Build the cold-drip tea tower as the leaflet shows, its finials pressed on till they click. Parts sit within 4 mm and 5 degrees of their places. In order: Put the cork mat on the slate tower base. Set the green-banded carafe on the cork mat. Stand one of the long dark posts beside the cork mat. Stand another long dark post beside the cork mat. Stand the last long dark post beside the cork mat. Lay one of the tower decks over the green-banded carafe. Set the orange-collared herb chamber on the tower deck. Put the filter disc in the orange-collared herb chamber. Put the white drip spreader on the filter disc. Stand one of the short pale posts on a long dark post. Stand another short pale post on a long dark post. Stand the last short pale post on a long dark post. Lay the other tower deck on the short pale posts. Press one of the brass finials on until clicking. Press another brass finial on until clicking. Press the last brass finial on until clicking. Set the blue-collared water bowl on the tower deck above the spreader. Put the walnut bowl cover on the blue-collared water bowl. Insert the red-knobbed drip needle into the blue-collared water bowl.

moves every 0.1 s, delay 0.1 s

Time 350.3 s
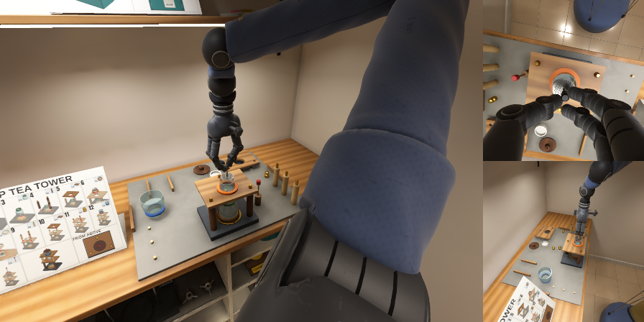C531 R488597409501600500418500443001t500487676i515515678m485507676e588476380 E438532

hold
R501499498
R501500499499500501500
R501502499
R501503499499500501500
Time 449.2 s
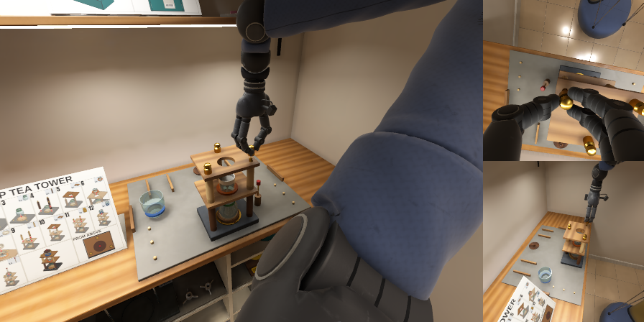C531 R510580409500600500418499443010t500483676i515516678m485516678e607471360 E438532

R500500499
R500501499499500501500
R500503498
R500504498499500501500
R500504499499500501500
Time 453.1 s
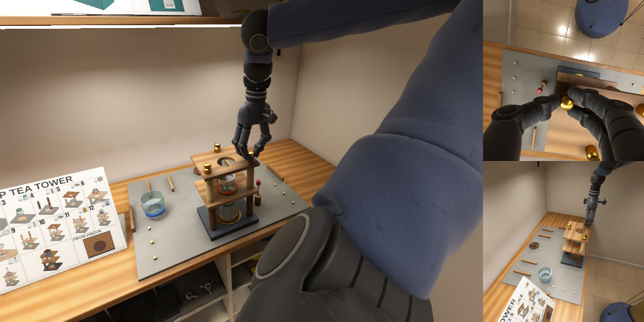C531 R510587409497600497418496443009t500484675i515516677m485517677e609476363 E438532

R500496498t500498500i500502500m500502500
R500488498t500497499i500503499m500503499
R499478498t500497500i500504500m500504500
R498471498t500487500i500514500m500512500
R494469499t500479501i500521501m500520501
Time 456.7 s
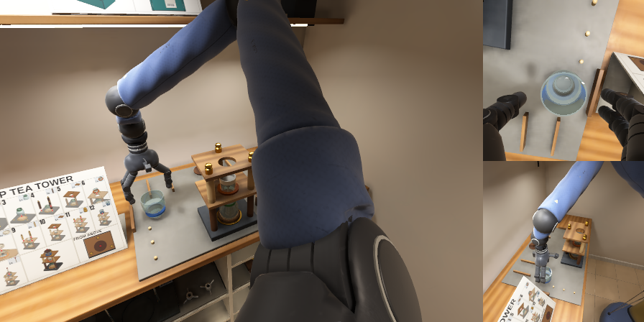C531 R414632414500600500417500443118t500429677i515569678m485570678e507485403 E438532

R501519499t500512500i500489500m500488500
R501521499i500488500m500488500
R500515499t500507500i500488500m500488500
R500507498t500504500i500488500m500488500
Rt500504500i500495500m500495500
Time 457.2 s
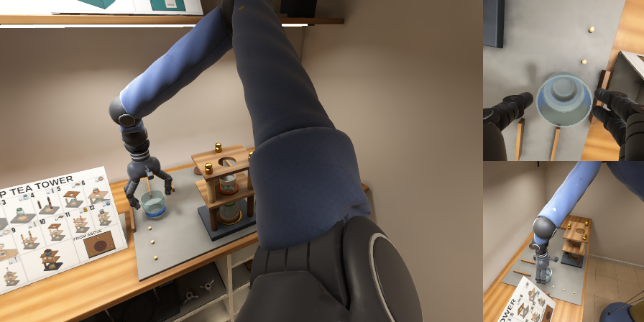C531 R414640414501600499418500443094t500440677i515557678m485557678e504489405 E438532

R501498499t500506500i500495500m500495500
Rt500508500i500496500m500497500
Rt500498500i500498500m500498500
Rt500501500i500495500m500495500
Rt500508499i500490499m500490499
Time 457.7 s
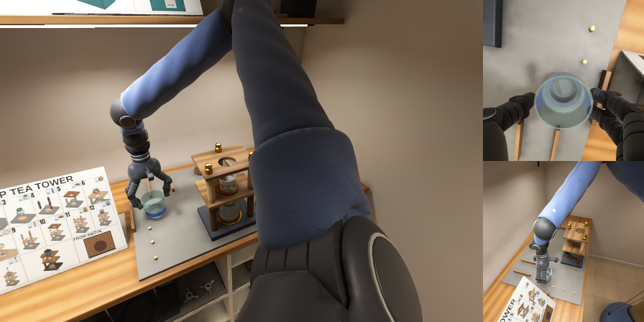C531 R414641414500600500418500443083t500445677i515550678m485550678e504489405 E438532

Rt500513499i500488499m500488499
R501497498t500513499
R501490498t500517498i500485498m500486498
R500481499
R501469498m500486498
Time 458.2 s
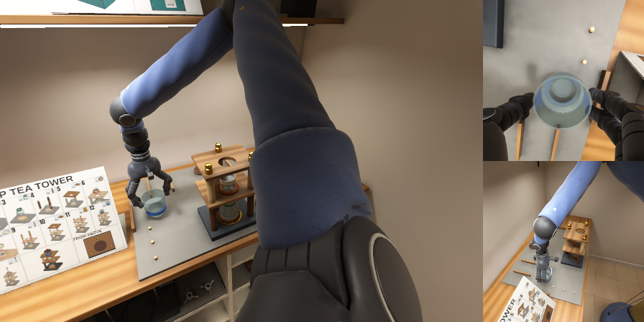C531 R415639414500600500417500444078t500446677i515547678m485547678e505489405 E438532

R502459498500500499500
R503451498
R505448498
R508447498
R510447498
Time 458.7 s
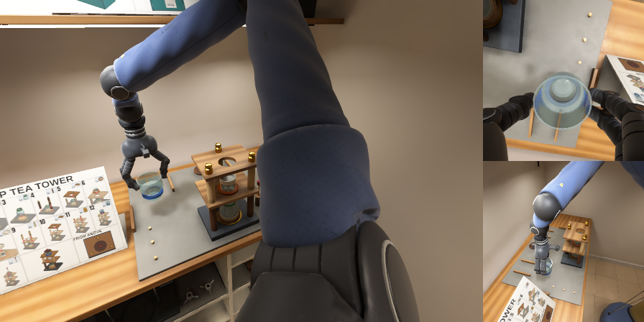C531 R416615414500600500417500444078t500446677i515547678m485547678e513478400 E438532

R512448497
R514449496
R518450496
R521451496t500515499i500487499m500487499
R525453496
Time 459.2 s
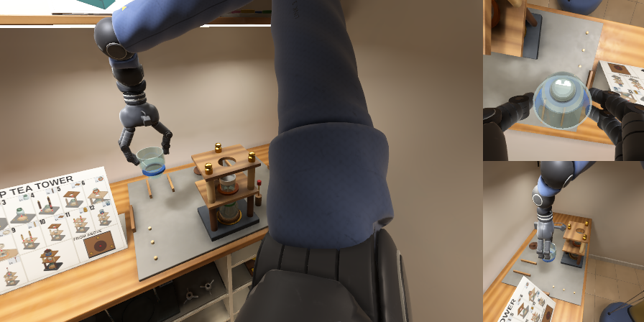C531 R424588413500600500417500444078t500446677i515547678m485547678e526466392 E438532

R528455496
R532457496
R535460495
R538464494
R541468494500499499500
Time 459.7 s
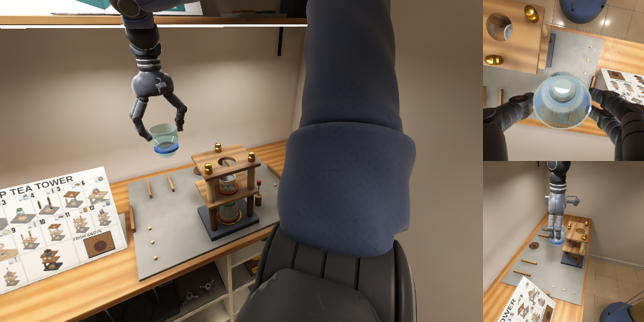C531 R441566411500600500417500444078t500446677i515547678m485546678e545458383 E438532

R544472494
R546476494e534487473
R548481494e534486470
R549485492e538496477
R549494493e537498477
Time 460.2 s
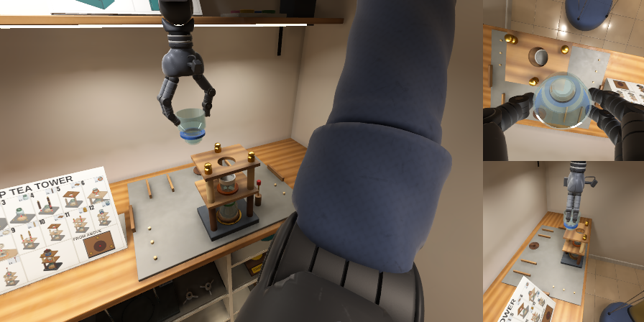C531 R465553409500600500418500443078t500446677i515547678m485546678e567454371 E438532

R548503495e532495474
R540512495e528502484
R530520495
R519526497
R511526498
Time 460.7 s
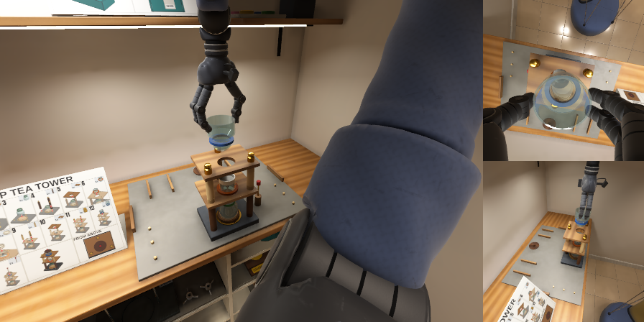C531 R486559407500600500418500443078t500446677i515547678m485546678e586456362 E438532

R504520498
R501513497
R501505497
hold
R501498498
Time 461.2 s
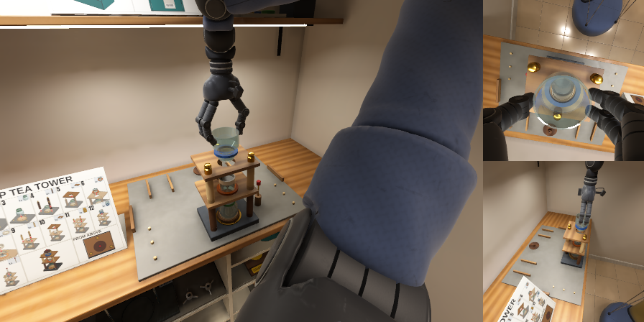C531 R488568407501600500418500443078t500446677i515547678m485546678e589461366 E438532

hold
hold
hold
R500499498
R499500499
R499501499
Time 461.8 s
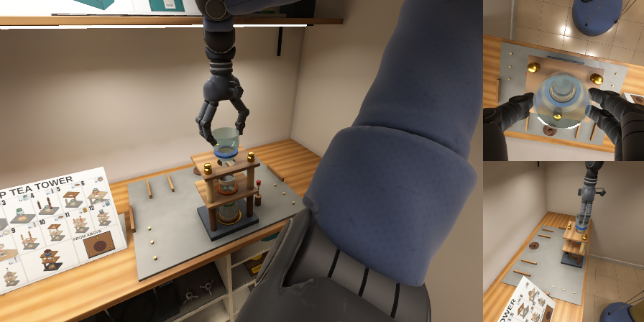C531 R488569407501600500418500443078t500446677i515547678m485546678e589461366 E438532

R500502498
R501503498
R501504498
R500504498
R500503499
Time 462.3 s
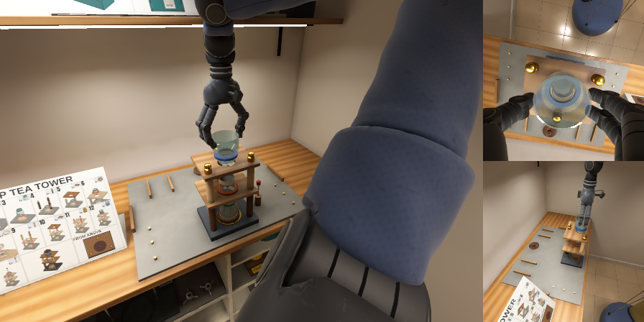C531 R488571407501600499418500443078t500446677i515547678m485546678e589462368 E438532

R500503499
R500504498
R501504498
R501504498
R500504498
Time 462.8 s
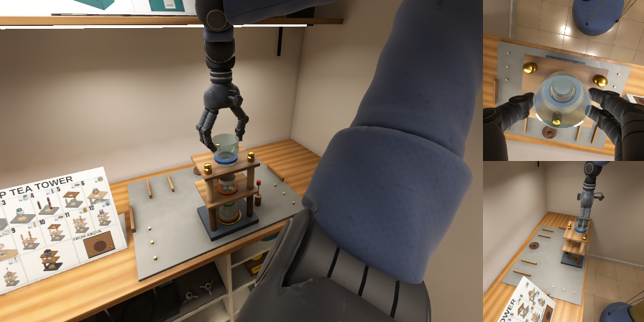C531 R488574407501600499418500443078t500446677i515547678m485546678e589464369 E438532

R500503499
R500503499
R500502498
R500501498
R501500498
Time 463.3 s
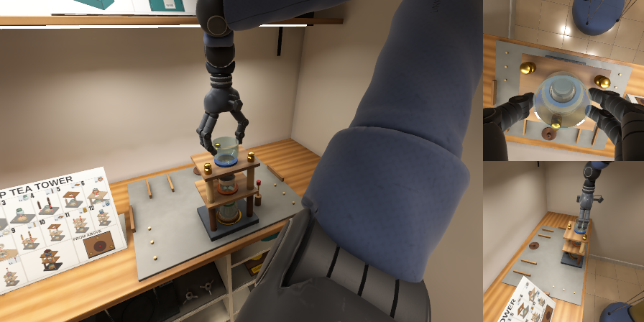C531 R488577407501600499418500443078t500446677i515547678m485546678e589466371 E438532

R501500498
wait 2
Rt500508499i500493499m500493499
R500498498t500499500i500499500m500499500
R500497498t500499500i500502500m500502500
R500495499t500498500i500503500m500503500
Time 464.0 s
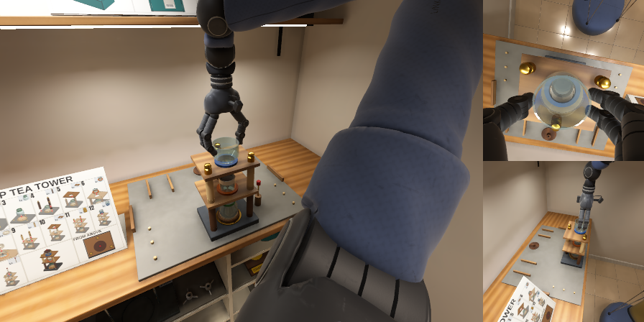C531 R488577407501600499418500443080t500444677i515547678m485547678e589466371 E438532

R500487499t500497500i500504500m500504500
R501478498t500492500i500511500m500511500
R501470498t500489500i500514500m500515500e499486486
R500465500t500494500e497484484
R497469505e493486489
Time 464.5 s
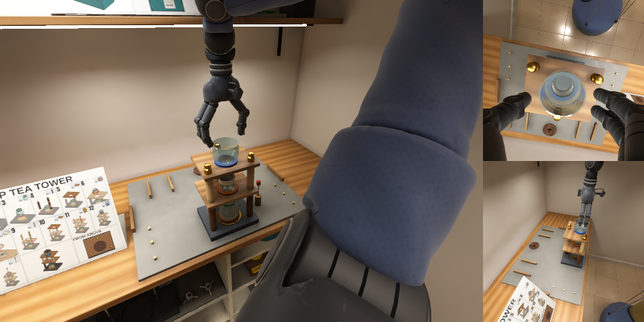C531 R488567407501600500418500443102t500435677i515560679m485560679e589462366 E438532

R495479510t500501500
R492494517
R490506522
R488519527
R486528530
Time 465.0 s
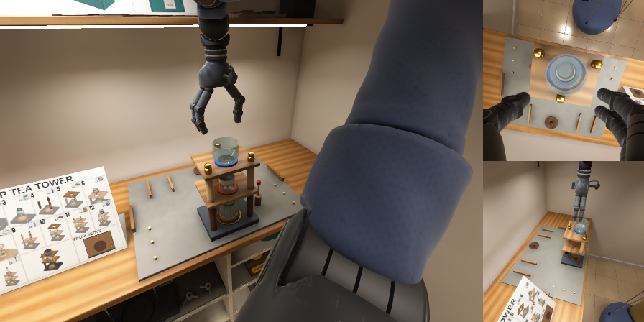C531 R484563417501600499418500443106t500435677i515563678m485564678e582457366 E438532

R486533531
R486535531
R486536530
R486537529
R486537529
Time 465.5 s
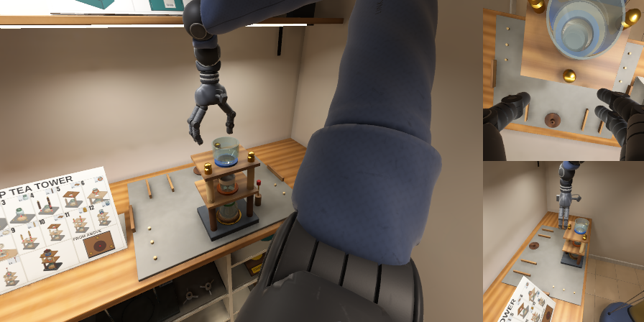C531 R475582434501600498418500443106t500435677i515563678m485564678e570465381 E438532

R486537529
R486537530e476521525
R486537530e475521524
R486536531e474523523
R486536531e474525522
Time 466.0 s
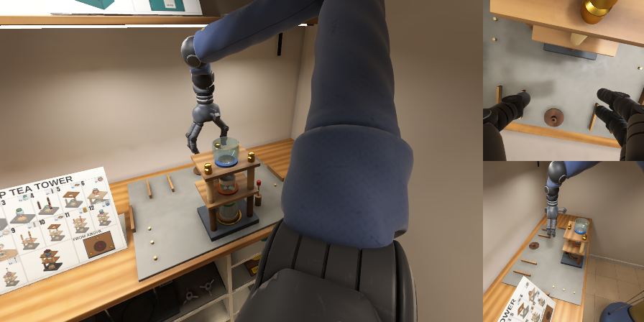C531 R468604451502600499418500443106t500435677i515563678m485564678e555475394 E438532

R486536531e472525522
R486535531e471525521
R485535532e469525519
R485535532
R485532532
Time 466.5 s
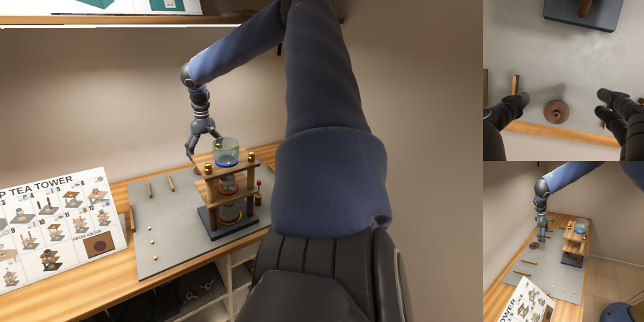C531 R460624469502600498418500443106t500435677i515563678m485564678e538486404 E438532

R485531532
R485530532
R486528531
R487523527
R490519521502501501500
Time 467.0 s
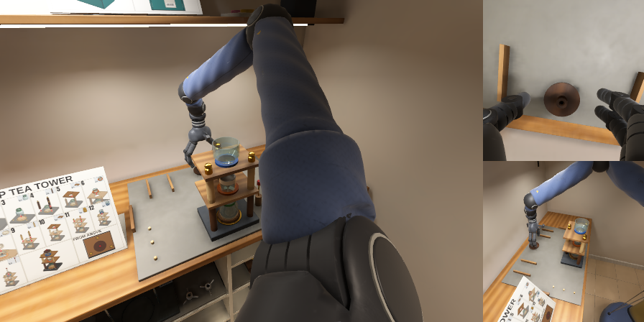C532 R452642487502600498418500443106t500435677i515563678m485564678e519500411 E438532

R493514513
R497510506
R498504501
R500501499
hold
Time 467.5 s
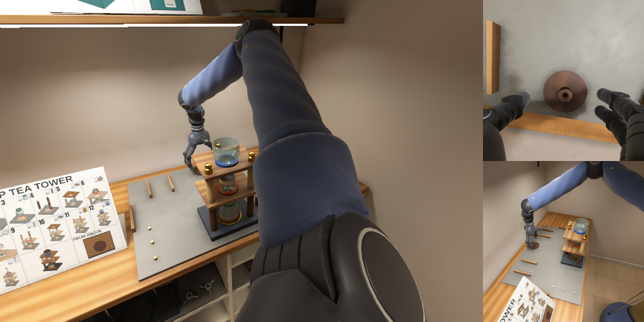C532 R449649492501600500417501444106t500435677i515563678m485564678e512507413 E438532

hold
R500500498t500504500i500497500m500497500
R500503498t500513500i500489500m500489500
R500505498i500489500m500489500
R501506498500500501500i500489500m500489500
